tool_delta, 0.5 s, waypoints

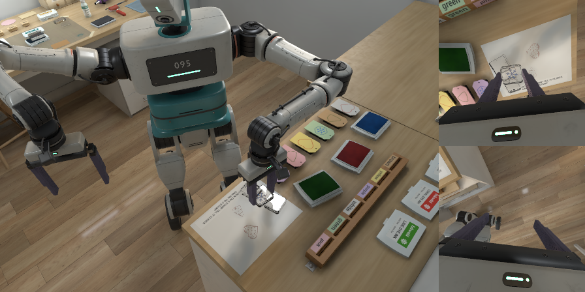R -435 668 515, 0 100 0, -98 0 -22, 128. L 65 771 525, 0 100 2, -82 1 -57, 57. Base. Camera 834, -6 73 69, 100 8 0

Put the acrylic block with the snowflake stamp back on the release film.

R500500500500500500500 L566618500499502489490 B500500500
